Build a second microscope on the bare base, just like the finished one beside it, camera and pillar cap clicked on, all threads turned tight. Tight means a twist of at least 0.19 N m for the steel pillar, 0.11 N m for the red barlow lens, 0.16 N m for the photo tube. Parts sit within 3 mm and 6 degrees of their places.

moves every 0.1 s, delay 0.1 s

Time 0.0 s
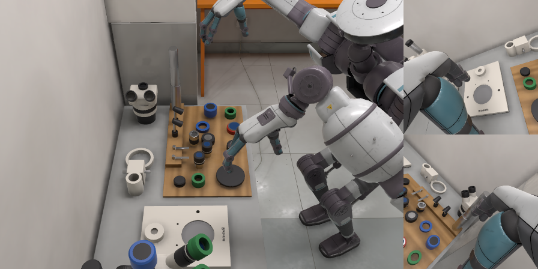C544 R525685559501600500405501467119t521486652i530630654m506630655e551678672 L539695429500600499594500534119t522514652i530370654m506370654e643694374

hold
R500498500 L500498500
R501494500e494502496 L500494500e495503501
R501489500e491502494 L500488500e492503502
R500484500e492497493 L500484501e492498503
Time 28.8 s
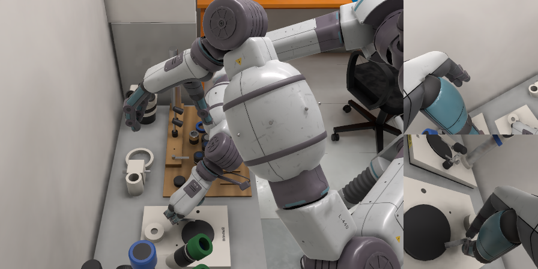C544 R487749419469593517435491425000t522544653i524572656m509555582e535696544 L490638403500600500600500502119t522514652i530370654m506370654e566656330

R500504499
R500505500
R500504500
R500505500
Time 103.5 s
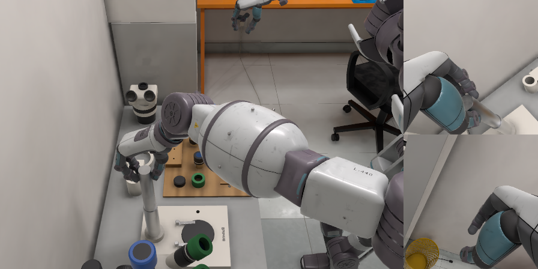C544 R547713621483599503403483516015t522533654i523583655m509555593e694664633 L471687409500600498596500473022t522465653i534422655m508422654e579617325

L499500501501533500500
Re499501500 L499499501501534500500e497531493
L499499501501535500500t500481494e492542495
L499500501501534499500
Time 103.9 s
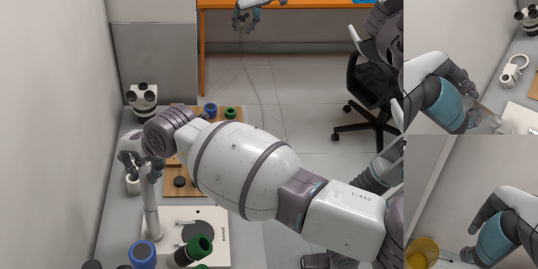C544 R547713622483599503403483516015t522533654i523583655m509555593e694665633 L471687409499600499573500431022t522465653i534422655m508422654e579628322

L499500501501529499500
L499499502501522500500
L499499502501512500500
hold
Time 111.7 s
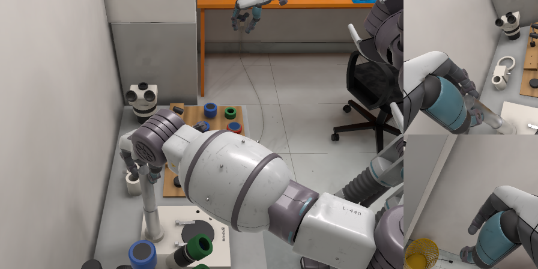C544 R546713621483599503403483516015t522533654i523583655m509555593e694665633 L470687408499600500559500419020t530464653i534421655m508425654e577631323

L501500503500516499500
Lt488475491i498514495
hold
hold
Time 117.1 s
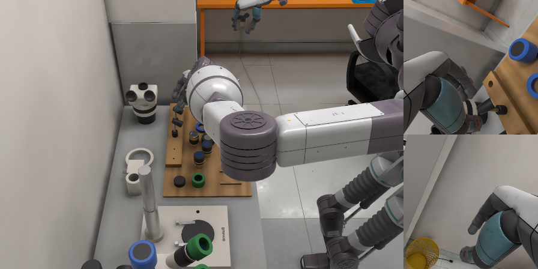C544 R547713622483599503403483516015t522533654i523583655m509555593e694665633 L483730526447585500501500400040t521472653i533411655m509412655e528649393

L500518500
L499516500
L500512500
L500506500
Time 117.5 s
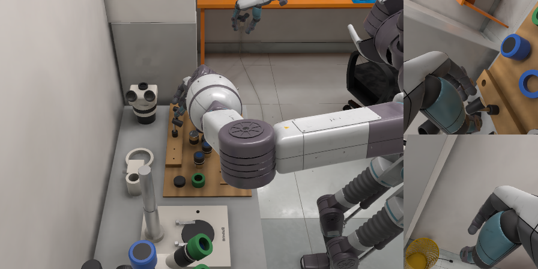C544 R547713622483599503403483516015t522533654i523583655m509555593e694665633 L483737526447585500501500400040t521472653i533411655m509412655e528655393

hold
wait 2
Lt500498500i500503500m500502500
Lt500495500i500506500m500505500
Li500506500
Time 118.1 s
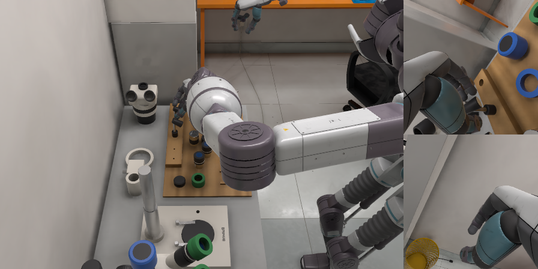C544 R547713622483599503403483516015t522533654i523583655m509555593e694665633 L483738526447585500501500400038t521471653i533413655m509413655e528655393

Lt500496500i500506500m500505500
Lt500496500i500507500m500505500
Li500506500m500505500
Lt500496500i500507499m500505500
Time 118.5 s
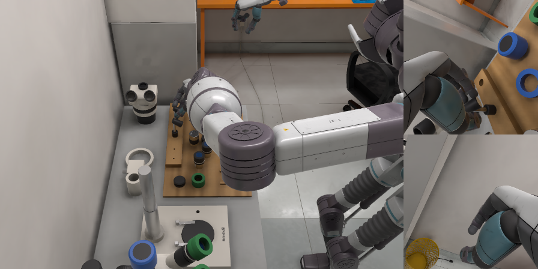C544 R547713622483599503403483516015t522533654i523583655m509555593e694665633 L483738526447585500501500400025t521466653i533421655m509420655e528655393

Lt500496500i500507499m500505500
Lt500496500i500506500m500505500
Lt500501500i501500500m500505500
Lt500498499i500501499m500501499
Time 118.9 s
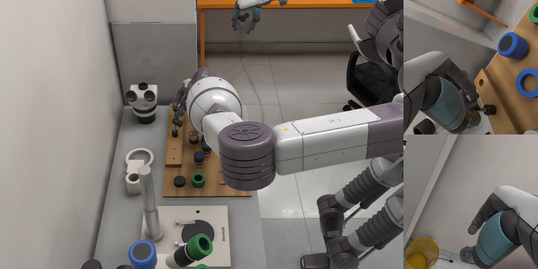C544 R547713622483599503403483516015t522533654i523583655m509555593e694665633 L483738526447585500501500400018t521464654i534426655m509425655e528655393

Lt501487497i499506498m500504498
Lt503475492i498511496m500508495
Lt503469490i497515495m499512494
Lt503471490m499513494
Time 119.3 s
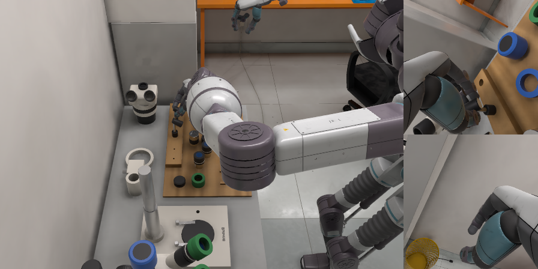C544 R547713622483599503403483516015t522533654i523583655m509555593e694665633 L483738526447585500501500400015t521462653i534427655m509426654e528655393

Li497516494
hold
hold
L500494500
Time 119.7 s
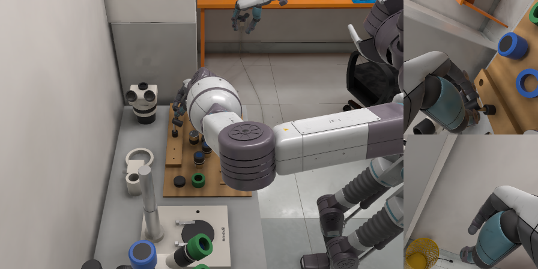C544 R547713622483599503403483516015t522533654i523583655m509555593e694665633 L483738526447585500501500400014t521461653i533427655m509426654e528655393

L500487500e499487500
L500481500
L501478499
L504468494
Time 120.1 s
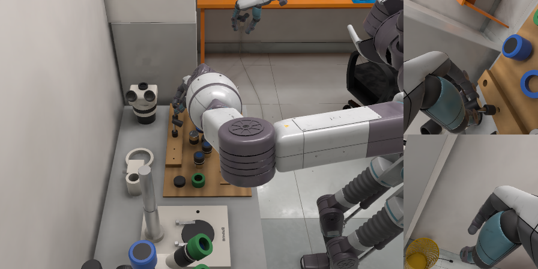C544 R547713622483599503403483516015t522533654i523583655m509555593e694665633 L483732526447585500501500400014t521461653i533427655m509426654e528649393

L507458488
L512453476501497500500e509468474
L517457464501492499500e513473464
L518466452501485499500e516484458
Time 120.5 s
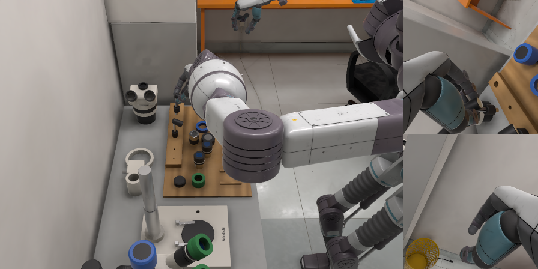C544 R546713622483599503403483516015t522533654i523583655m509555593e694665633 L487715519447585499503501400014t521461653i533427655m509426654e532638382

L516477446501480499500e517495457
L512488441500476499500e517502459
L508496440500475499500e518505461
L506502439500474499500e518506465
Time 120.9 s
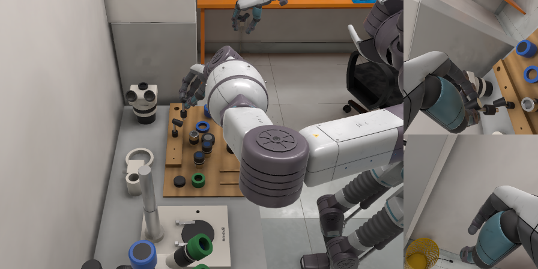C544 R547713622483599503403483516015t522533654i523583655m509555593e694665633 L493707496450585486532503405014t521461653i533427655m509426654e539638365

L504506438500474500500e518506467
L503511438499475499500e518508468
L501511438499475499500e518508471
L500511438499475499500e519507472
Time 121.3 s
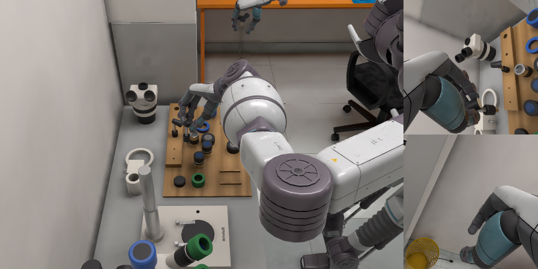C544 R547713622483599503403483516015t522533654i523583655m509555593e694665633 L495709470459586471562503422014t521461653i533427655m509426654e547641351

L501514438499476499500e520508472
L500513438499477500500e521507473
L501514438499477500500e522508473
L501514437498477499500e522508475
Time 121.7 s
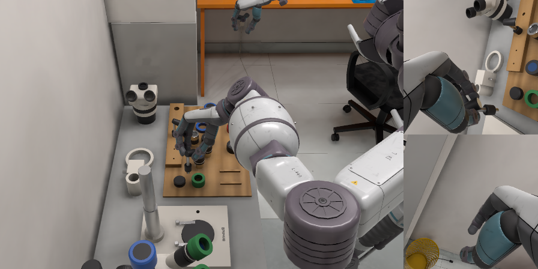C544 R547713622483599503403483516015t522533654i523583655m509555593e694665633 L496714444471587459584503447014t521461653i533427655m509426654e557644339

L501514437498477499500e523507476
L502515438499478499500e524508477
L503515438499478500500e525508477
L504517438498478500500e524509479
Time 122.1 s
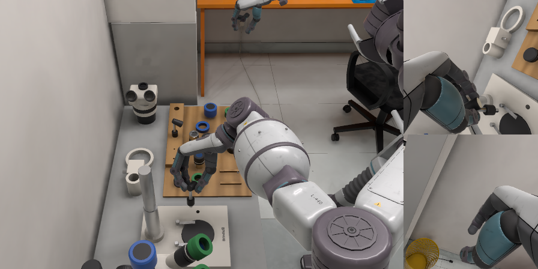C544 R547713622483599503403483516015t522533654i523583655m509555593e694665633 L498719418486587452597502475014t521461653i533427655m509426654e567647328

L505518441498478500500e522509482
L505522453499480499500e514510489
L504523467499483499500e506510495
L501522483499489500500e499510501
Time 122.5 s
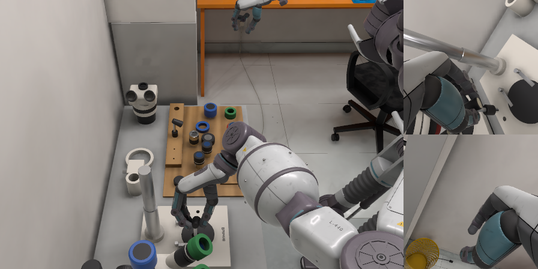C544 R547713621483599503403483516015t522533654i523583655m509555593e694665633 L501727396501586450600501504014t521461653i533427655m509426654e574651323

L500518494e497508503
L500512499
hold
hold
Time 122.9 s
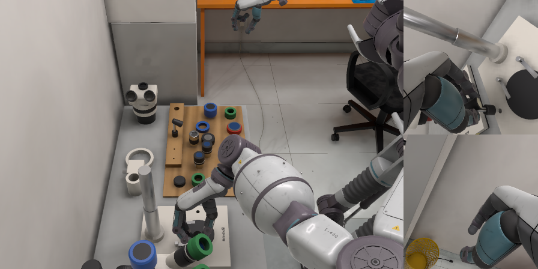C544 R546713622483599503403483516015t522533654i523583655m509555593e694665633 L501733393504586449599502511014t521461653i533427655m509426654e573653324

hold
hold
hold
L500501500
L500503500501499500500
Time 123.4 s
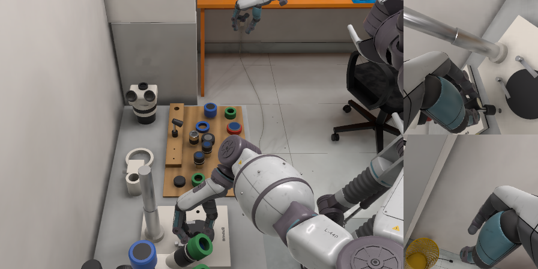C544 R547713622483599503403483516015t522533654i523583655m509555593e694665633 L501733393504586449599502511014t521461653i533427655m509426654e573653324

L500504500
L500504500
L500504500
L500504500
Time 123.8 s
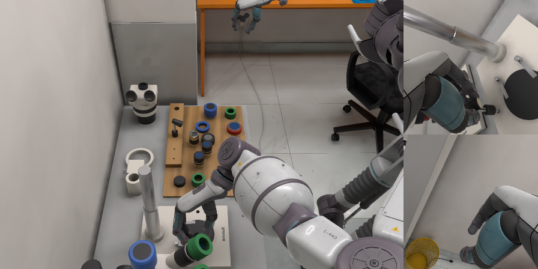C544 R547713622483599503403483516015t522533654i523583655m509555593e694665633 L501735393505586450599501512014t521461653i533427655m509426654e573654324

L500504500
L501505500
hold
hold
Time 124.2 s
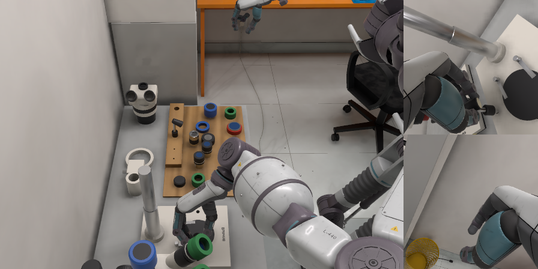C544 R547713622483599503403483516015t522533654i523583655m509555593e694665633 L501735393504586450599502512014t520461653i533427655m509427654e573655324

hold
L500501499t505472490m499511496
L500497499
L500495499
L500494500
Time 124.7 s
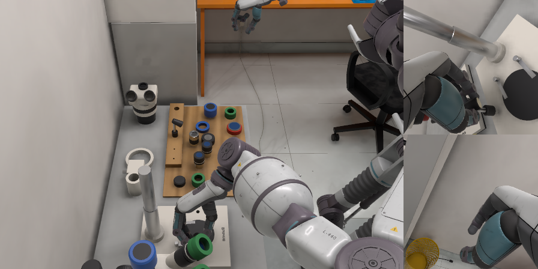C544 R546713622483599503403483516015t522533654i523583655m509555593e694665633 L501735393505586450599502512014t521461653i533427655m509427654e573654324

L501496500
hold
hold
hold
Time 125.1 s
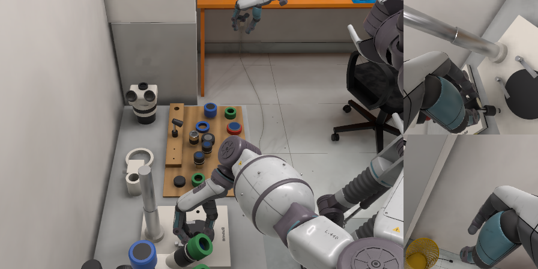C544 R547713622483599503403483516015t522533654i523583655m509555593e694665633 L501734393505586450599501512014t521461653i533427655m509427654e574654323

hold
L500501500499501501500
L500503500499502502500
L500504500
L500504499500501501500
L500504499
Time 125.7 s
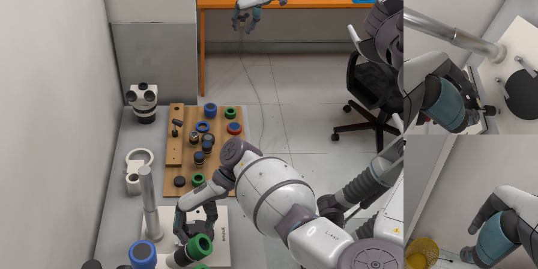C544 R547713622483599503403483516015t522533654i523583655m509555593e694665633 L501735393502586449599503510014t521461653i533427655m509427654e574655323

L501504499
L500503500
L500503500
hold
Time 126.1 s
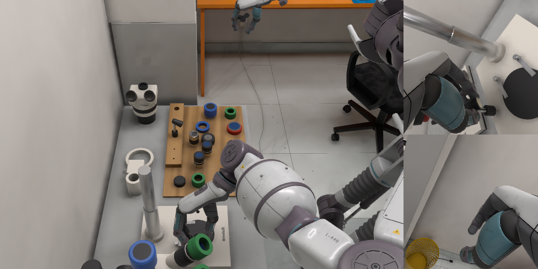C544 R547713622483599503403483516015t522533654i523583655m509555593e694665633 L501736393502586449599504510014t521461653i533427655m509427654e574656323

L500501500
hold
hold
L500503501e498498502
L499506501
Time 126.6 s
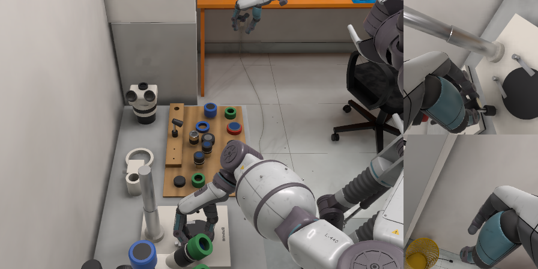C544 R547713622483599503403483516015t522533654i523583655m509555593e694665633 L501737393502586449599504510014t521461653i533427655m509427654e574656323

L499506500
L500506500
L500503500
hold
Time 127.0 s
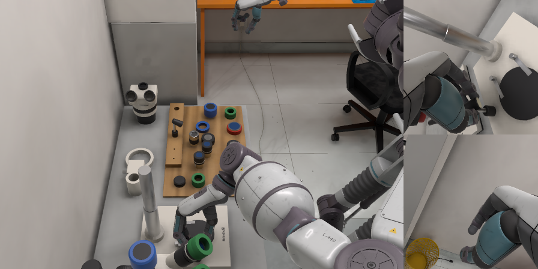C544 R547713622483599503403483516015t522533654i523583655m509555593e694665633 L501739393502586449599504510014t521461653i533427655m509427654e573656324

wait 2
Lt504479493i498512495m500509496
Lt501493498i499504499m500503499
Lt500501500i500499500m500499500
hold
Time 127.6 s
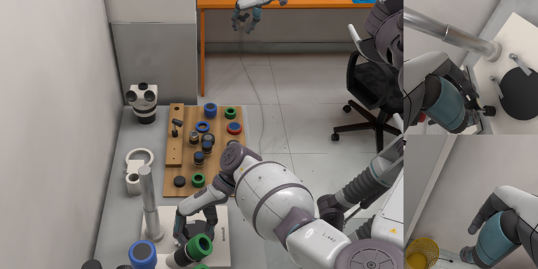C544 R547713622483599503403483516015t522533654i523583655m509555593e694665633 L501739393502586449599504509016t520462653i533426655m509426654e573656324

Li500499500m500499500
Lt500501500i500499500m500499500
Lt500503500i500497500m500497500
Lt501507500i500491500m500492500
Lt501509500i500489500m500489500
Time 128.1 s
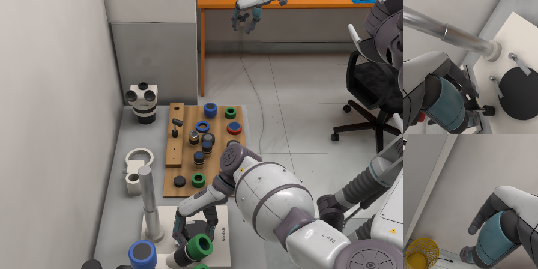C544 R547713622483599503403483516015t522533654i523583655m509555593e694665633 L501739393502586449599504509021t520465653i533424655m509424654e573656324

Lt501508500i500490500m500490500
Lt500504500
Lm500497500
hold
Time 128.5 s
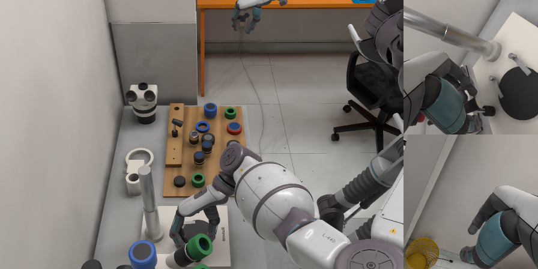C544 R547713622483599503403483516015t522533654i523583655m509555593e694665633 L501739393502586449599504509040t521473653i533412655m509412654e573656324

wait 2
L500492505
L500484510
L499479518500499500500
L498480525501497501500e480493516
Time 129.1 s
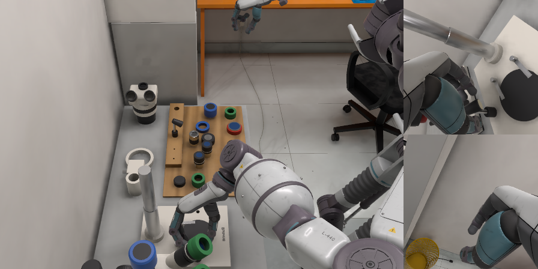C544 R547713622483599503403483516015t522533654i523583655m509555593e694665633 L501735395502586449599504510041t521473653i533412655m509412654e571655325

L495485538503490503500e466498529
L492491550505483505500e455506542
L490497559507479507500e451516552
L489500562507477508500e451511559
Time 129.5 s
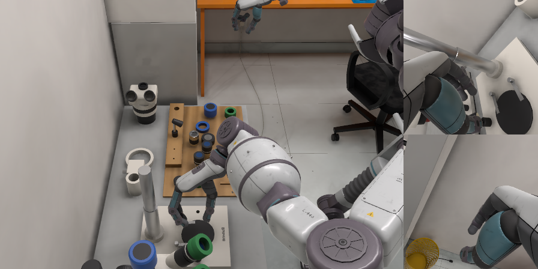C544 R547713621483599503403483516015t522533654i523583655m509555593e694665633 L499730412505589455596508526041t521473653i533412655m509412654e555657340

L490501562508476508500e452492565
L491500561508476508500e454473570
L491498561508476508500e460465572
L491497561507476507500e466462576
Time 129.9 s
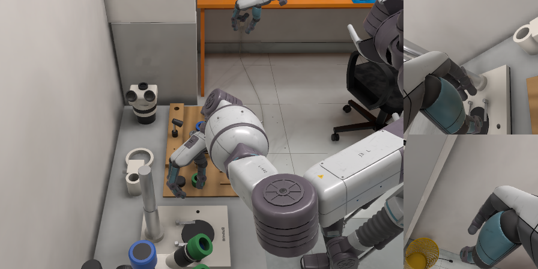C544 R547713622483599503403483516015t522533654i523583655m509555593e694665633 L495731438507594468580513558041t521473653i533412655m509412654e537650368

L490494561508476507500e474459576
L490494560508477507500e481459576
L490492560508477508500e487465574
L490491560507477507500e491485565
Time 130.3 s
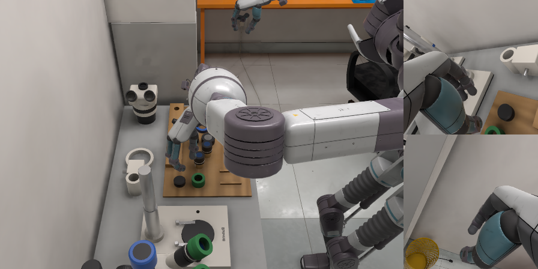C544 R546713622483599503403483516015t522533654i523583655m509555593e694665633 L491729464506598481555513583041t521473653i533412655m509412654e528633400

L490491560507478507500e494503556
L490490560507479506500e496509553
L489491559507479507500e499506554
L490494557507479506500e500517550
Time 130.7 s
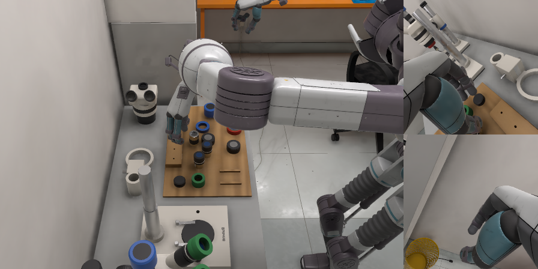C544 R547713622483599503403483516015t522533654i523583655m509555593e694665633 L486725490501600492525508597041t521473653i533412655m509412654e526635423

L491496549506482506500e501531536
L494502537505486505500e500540525
L496510520503492503500e501533513
L498515507e501525505
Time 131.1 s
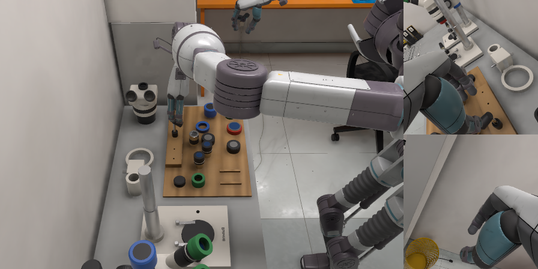C544 R547713622483599503403483516015t522533654i523583655m509555593e694665633 L483724509495600499500501600041t521473653i533412655m509412654e526649436

L499511500e500514499
Le500507498
hold
hold
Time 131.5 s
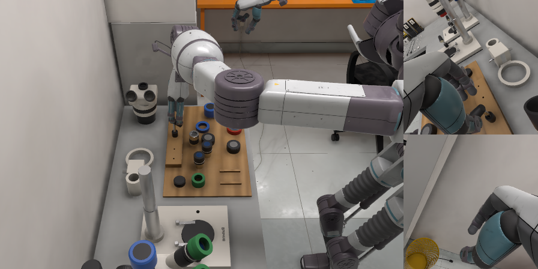C544 R546713622483599503403483516015t522533654i523583655m509555593e694665633 L483728509494600499499501600041t521473653i533412655m509412654e526652436

L501507500
L500513500500499501500
L500518500
L500518500e501517499
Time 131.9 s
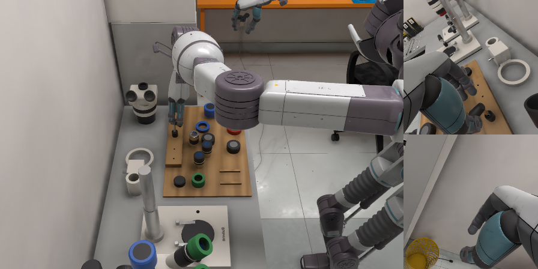C544 R547713622483599503403483516015t522533654i523583655m509555593e694665633 L483731509494600499499501600041t521473653i533412655m509412654e527655437

L500515500e501519498
L500512500e501517498
L500506500e501509499
hold
